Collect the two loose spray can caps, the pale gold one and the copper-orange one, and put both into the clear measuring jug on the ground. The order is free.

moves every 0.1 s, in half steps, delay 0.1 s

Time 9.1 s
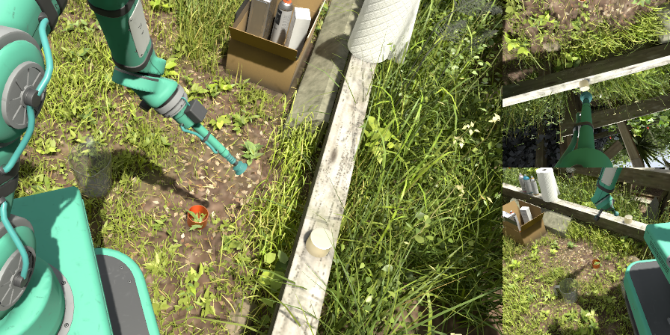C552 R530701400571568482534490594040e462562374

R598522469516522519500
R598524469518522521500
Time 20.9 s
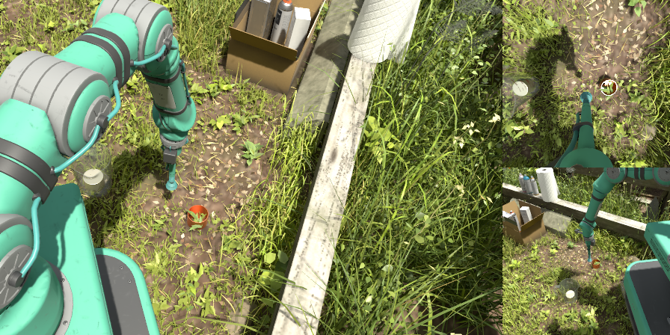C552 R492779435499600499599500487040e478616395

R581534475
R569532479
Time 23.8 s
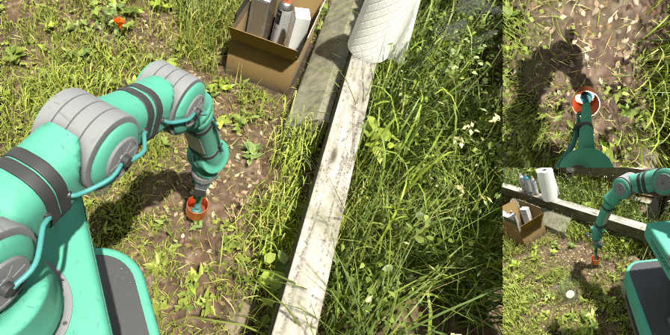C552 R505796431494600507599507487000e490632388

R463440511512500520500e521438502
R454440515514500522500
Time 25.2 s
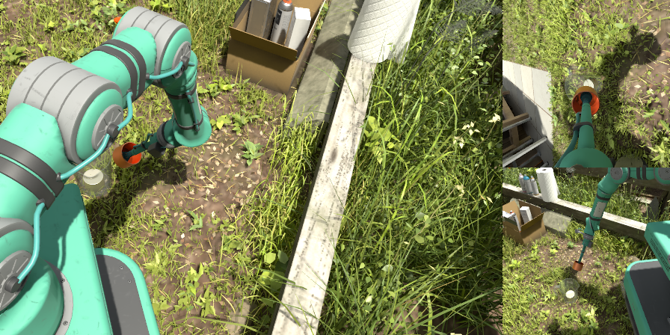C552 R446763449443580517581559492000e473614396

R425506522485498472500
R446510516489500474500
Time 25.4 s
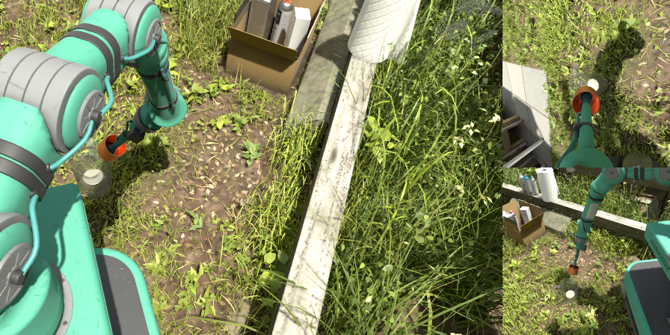C552 R439763452450586512585552490000e467613398

R469510510494500479500
R487504505498500488500
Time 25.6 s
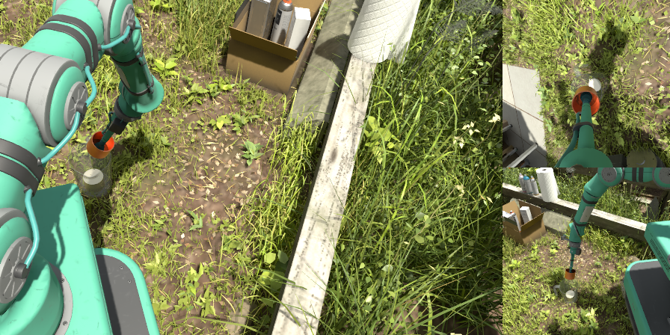C552 R433764454459591508590542488000e457611400

hold
hold
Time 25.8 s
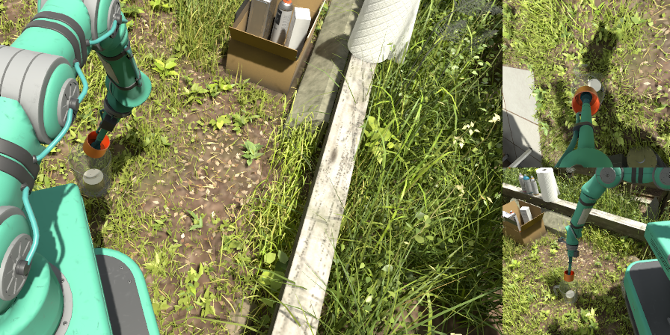C552 R431765454464593507592537488000e454611400

R500500498500500500500
R492508500498500490500
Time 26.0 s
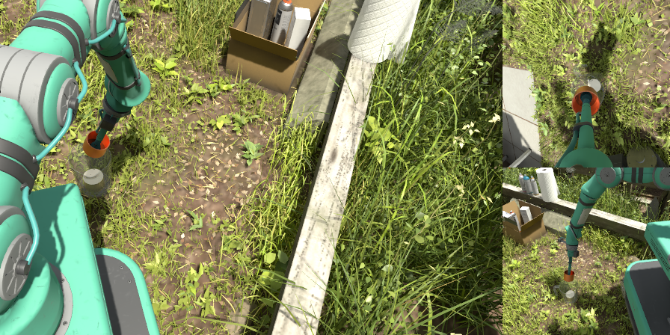C552 R431765454464593507592537488000e454611400

R482518501494500481500
R480536502495500474500
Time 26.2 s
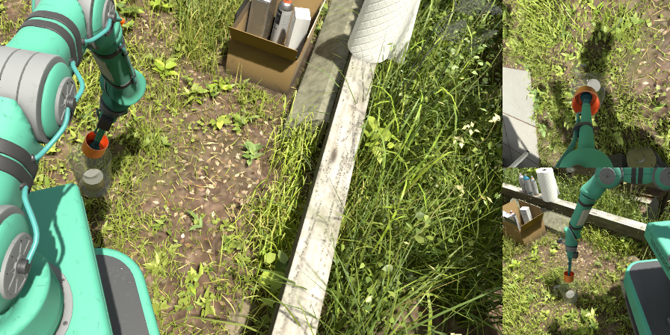C552 R429767454470595505594530487000e449612401

R482552501495500472500
R487566498495500472500
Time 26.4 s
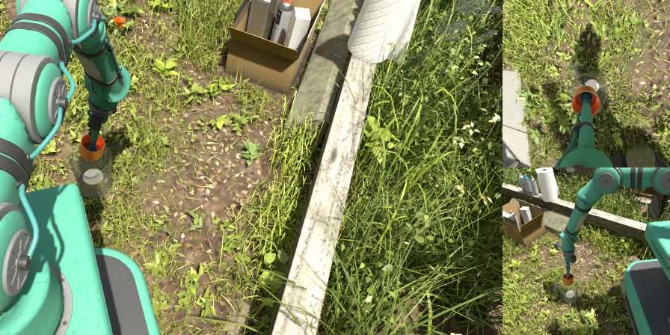C552 R427773454480598502597520487000e443616402

R494574501497500472500
R498578500497500474500
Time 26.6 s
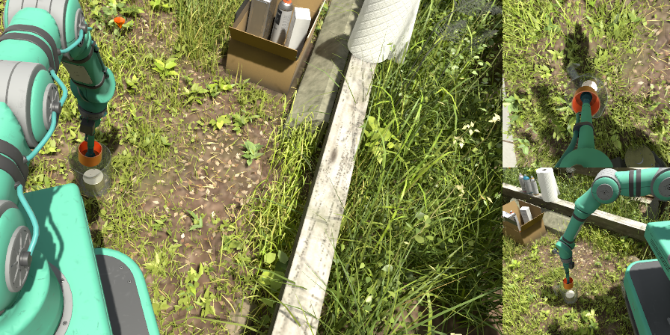C552 R426779454488599501598512487000e440620402

R500580500499500482500
R502574500500500492500
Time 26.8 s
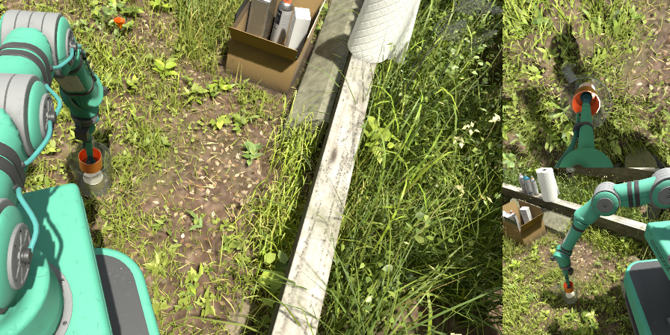C552 R426788455497600499599503487000e435630401

R500560498502500498500
R500540500
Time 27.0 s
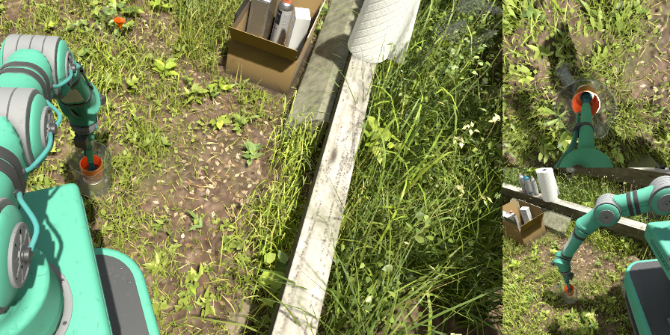C552 R426796454499600499599500487000e433640399

R500526502
R500516502
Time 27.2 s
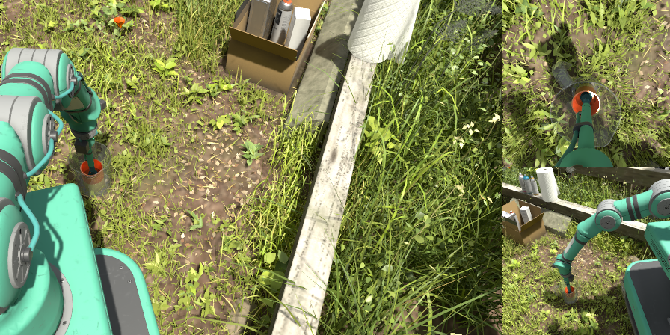C552 R426800455500600500599500487000e433647397

R500510498
hold
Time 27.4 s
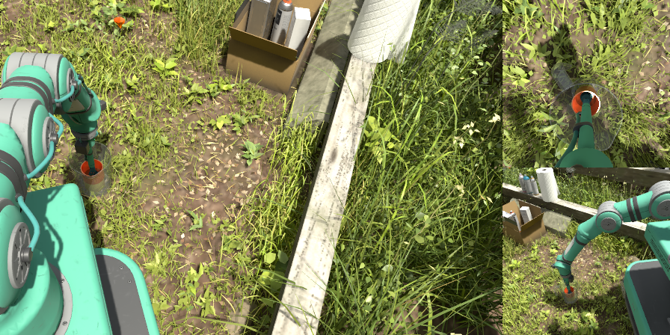C552 R426801455500600500599500487000e433648397

hold
hold
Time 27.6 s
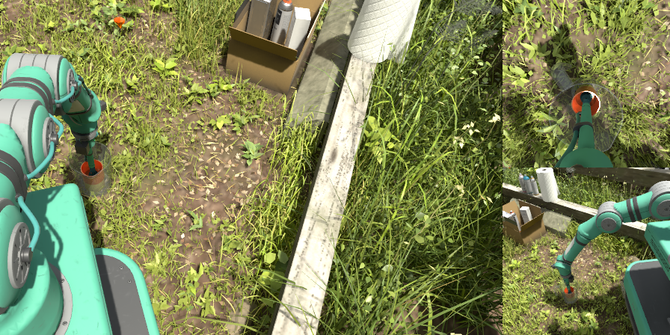C552 R426801455500600500599500487000e433648397

R499504496500500500530
hold
hold
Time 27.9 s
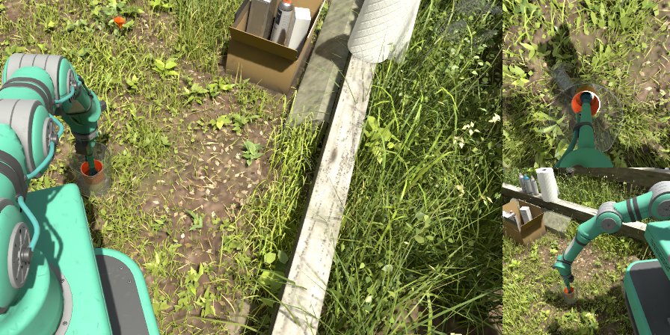C552 R426801455500600500599500487000e433648397

hold
hold
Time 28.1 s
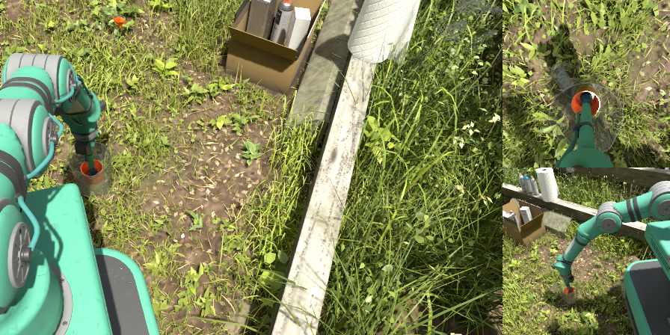C552 R426802454500600500599500487040e433649397

hold
R502494500
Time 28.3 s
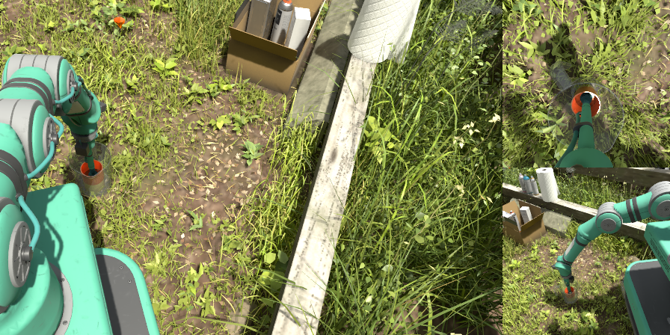C552 R426802454500600500599500487040e433649397

R502482500
R500466500
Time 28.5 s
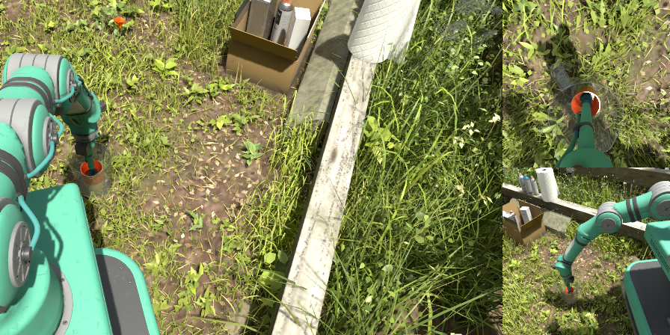C552 R426802454500600500599500487040e433648397

R500442502
R500422502
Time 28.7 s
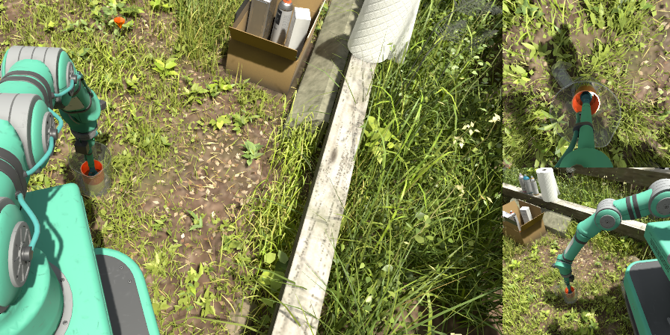C552 R426798454500600500599500487040e433644398

R500410502
R500406500498500500500
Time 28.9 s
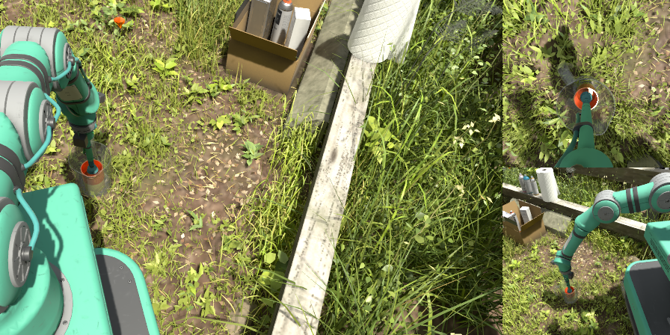C552 R426790455500600501599500487040e433634400

R501404496499500504500
R502406491500500510500
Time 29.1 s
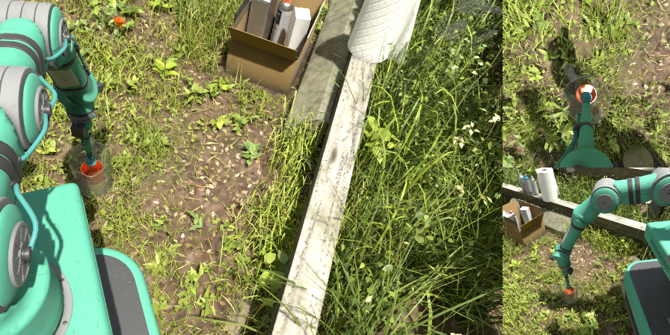C552 R426780455499600501599501487040e433623401

R503414483499500518500
R502420477500500524500
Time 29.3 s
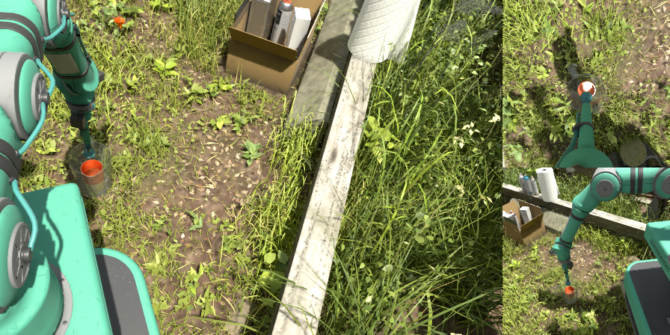C552 R426769454496600501599504487040e435612401

R502430477503500528500
R503436481503500528500
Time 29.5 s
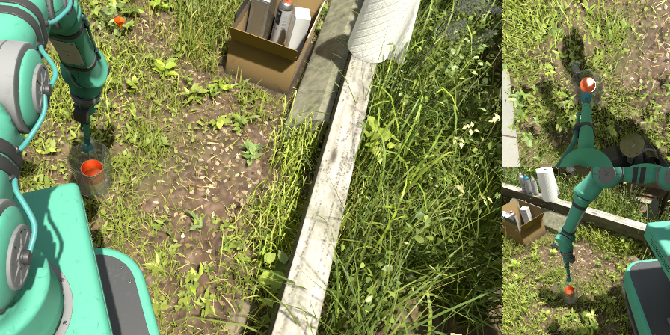C552 R427761451487599502598513487040e439602400

R502452487501500526500
R499466496502500522500
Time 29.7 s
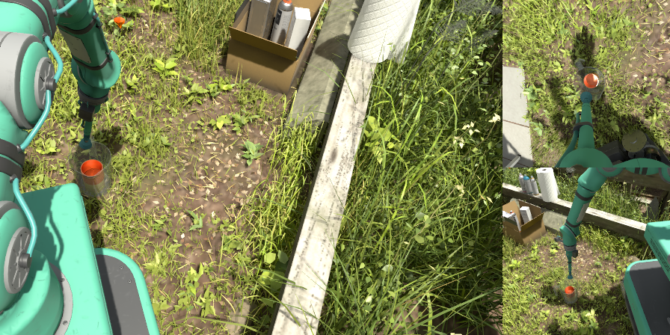C552 R427754449477597504596524487040e445596398

R500482498501500514500
R500492500
